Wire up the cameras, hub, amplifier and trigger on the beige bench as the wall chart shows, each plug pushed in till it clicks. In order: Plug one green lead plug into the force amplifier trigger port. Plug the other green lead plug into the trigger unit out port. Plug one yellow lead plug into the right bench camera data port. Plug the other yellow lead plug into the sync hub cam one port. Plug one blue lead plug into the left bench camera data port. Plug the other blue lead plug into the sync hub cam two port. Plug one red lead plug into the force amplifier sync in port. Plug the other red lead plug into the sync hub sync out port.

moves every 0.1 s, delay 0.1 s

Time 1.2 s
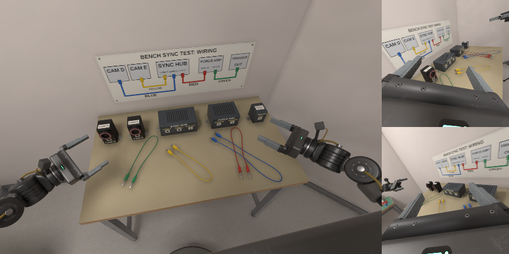C551 R569636359421507561562512578110e635617254 L416647344569507572565539435110e356603242

hold
R500502500 L500502500
R500507500e500507500 L500507500e500507500
R500515500e500515500 L500515500e500515500
R500522500e500522500 L500522500e500522500
R500527500e499524500 L500526500e501525500
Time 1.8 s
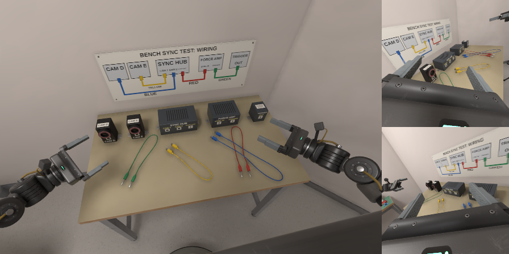C551 R569637359421507561562512578110e635617254 L416648344569507572565539435110e356603242

R500527500e499524500 L500527500e501525500
R500525500e499523500 L500525500e501524501
R500522500e500522500 L500523500e500522500
R500521500e500522500 L500521500e500522500
R500521500e500522500 L500521500e500522500
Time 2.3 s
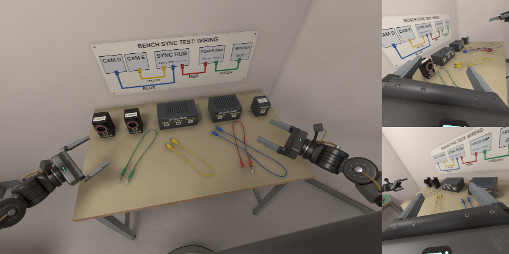C551 R569638359421507561562512578110e634618254 L416649344569507572565539435110e357604242

R500521500e500522500 L500521500e500521500
R500521500e500522500 L500522500e500522500
R500521500e500522500 L500521500e500522500
R500521500e501521500 L500521500e500521500
R500517500e502520500 L500517499e498519499
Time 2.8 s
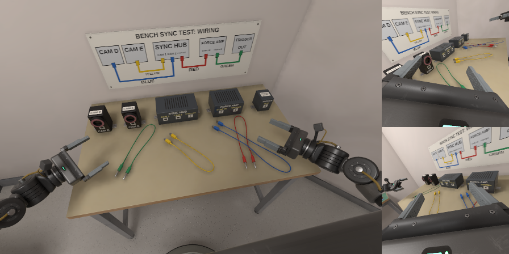C551 R569638359421507561562512578110e634617254 L416649344569507572565539435110e357603242

R500510500e502515499 L500510500e497513499
hold
hold
R500500499
hold
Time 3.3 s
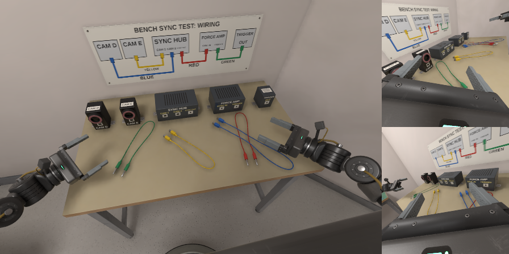C551 R569636359421507561562512578110e635617254 L416647344569507572565539435110e356603242

hold
B501500501
B508500511
B519500528
R498501503 L498502501 B532501546
B540502557
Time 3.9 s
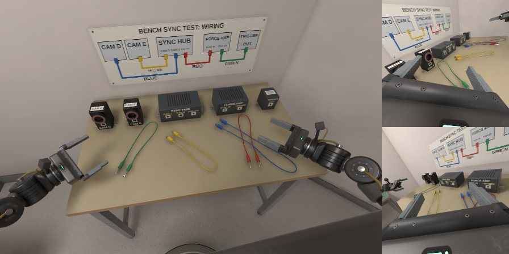C550 R568635359421506561562511578110e633617260 L415647344569507572565540435110e354603242

L497503502 B542502560
B538502553
L500498497 B528501539
B514501520
L502498498
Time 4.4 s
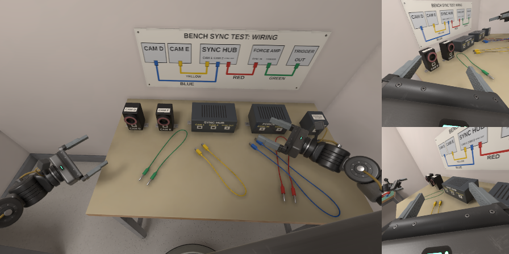C551 R569636358421507561562512578110e635617253 L416648343569507572565539435110e356603240

R503499496 L503497498
hold
hold
L499502502
hold
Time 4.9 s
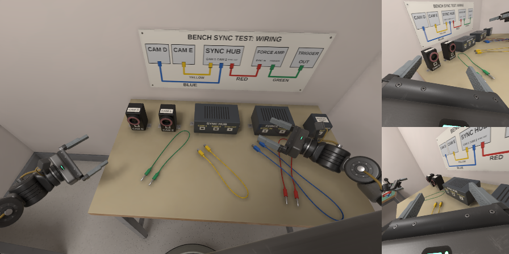C551 R569636358421507561562512578110e635617253 L416647343569507572565539435110e356603241

hold
R489502496501495498492 L502500497496497500493
R476504495502490495480 L503501496491494500482
R466506494503486492500 L503502494487491501500
R462507492503484491481 L504502493485489501472
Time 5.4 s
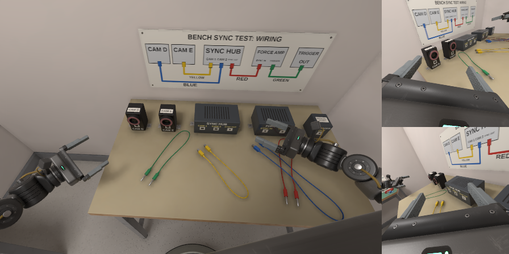C551 R562637357417509554555508583091e635616259 L416647343565513575568534435110e354601239

R460507490503483491500 L504501492485489501500
R461507489502482491490 L505501491485489501461
R461508490502482491500 L504501491485489501500
R461509491503482491491 L504502491484489501470
R461510491503483491500 L504502491484489501500
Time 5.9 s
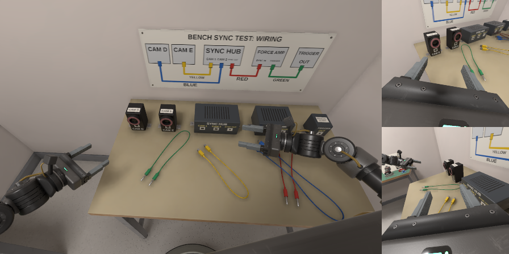C551 R542641352406521528528497596061e632615277 L419648338549535580580519443069e351596236

R462510490503483490492 L505502491484489501489
R462510490503483490500e476503539 L505502490485489500500
R462510490503482491493 L505501490485489500489
R462511491503482491500 L505502490484489501500
R463512491503483490495 L504501490484490501493
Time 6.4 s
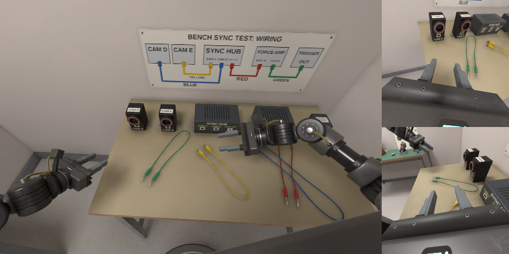C551 R522646348406535501496489599044e620616297 L421649333533557576590506457039e351594240

R463513491503483490500 L504501491486491501500
R463513491502483491496 L503501492489492501500
R464513491503482491500 L502501495493495501500
R464513491503482491500
R464514491503483490500e456482538
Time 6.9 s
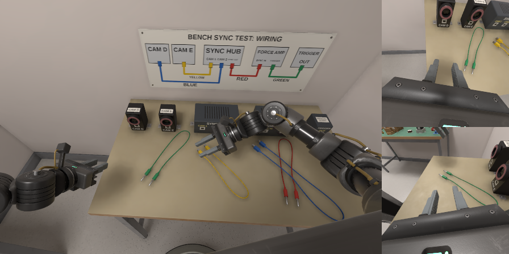C551 R504653343417550475465487593035e600613316 L422650330522570567595500468032e351592248

R463514491503483490497e455476539 L500500500
R464515492503483490500e451472537
R465516492503483491500e445472533
R465516492503483491500e438469528
R465516492503483491500e432468523
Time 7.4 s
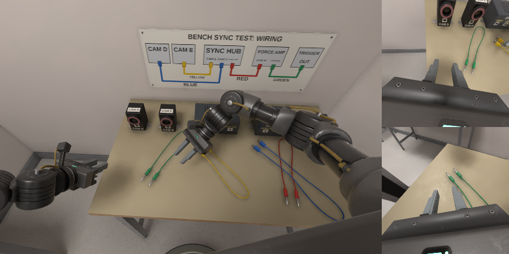C551 R485661338437563456437491577032e573600334 L422650330522571567595500468032e352592248

R465516492504483490500e424468516
R467517493504483490500e419470505
R471514494503485492500e422473497
R477511496503488494500e435479491
R486506498502493496500e460487492
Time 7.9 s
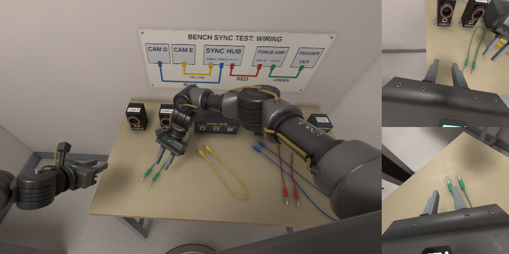C551 R469669335461573444417498555032e535586336 L423650330522571567595500468032e352592248

R494503499501497498500e482494496
hold
hold
hold
hold
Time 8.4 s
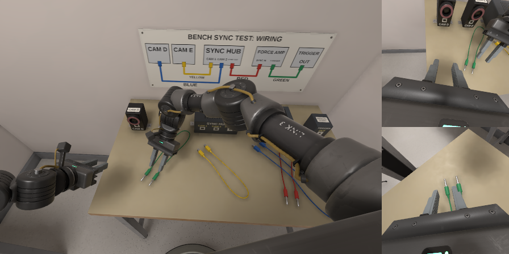C551 R466670335466575443414500551032e530584335 L422650330522571567595500468032e351592248

hold
hold
R500508498
R499516496500499500500e492507494
R498521495e490508493
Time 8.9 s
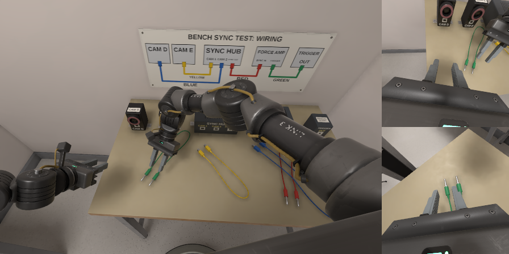C551 R466672334466575443414500551032e529586334 L422650330522571567595500468032e351592248

R497521495501498500500e490508493
R498520495e491510493
R498517496e494509493
R499511499500500500500e496504496
R500506499
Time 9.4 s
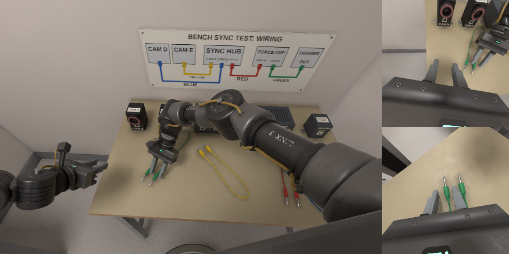C551 R465682332467575443413500550032e525590330 L422650330522571567595500468032e352592248

R500502499
hold
R500500500
R501500500500500500468
hold
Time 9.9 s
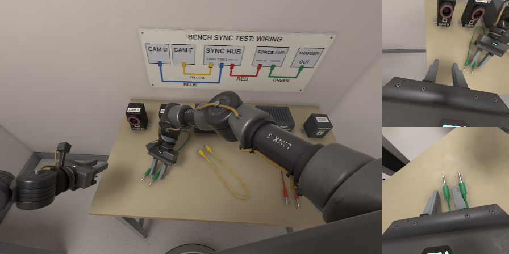C551 R465683332468575443413500549032e525590330 L422650330522571567595500468032e352592248

R500500500
hold
hold
hold
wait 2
R501484499
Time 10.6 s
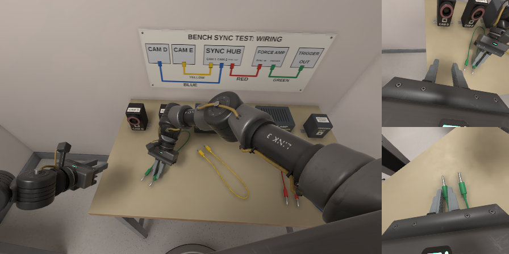C551 R465683332468575443413500549013e525590330 L422650330522571567595500468032e352592248

R503467497500502500500
R508455492500507500500
R513453485499511500500
R518454480500515500500
R520457477500518500500
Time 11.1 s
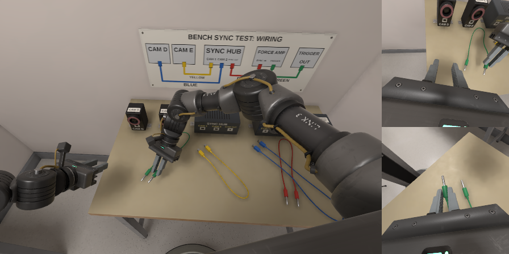C551 R469663326460576449421500561013e549579341 L422650330523571567595500468032e352592248

R522459475499520501500
R523461476499521501500
R525466479499521501500
R527471483499520500500
R530476488499519500500
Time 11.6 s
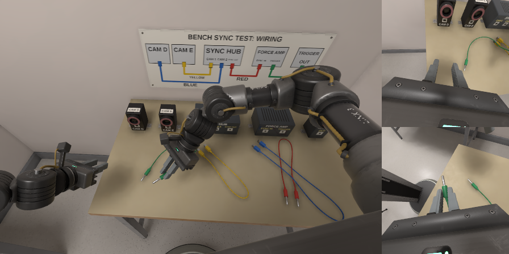C551 R481645316444576466448500586013e581578341 L422650330523571567595500468032e352592248

R532479494500519500500
R536484500500520500500
R539489505500520500500
R542495510499520500500
R545498515500520500500e552495474
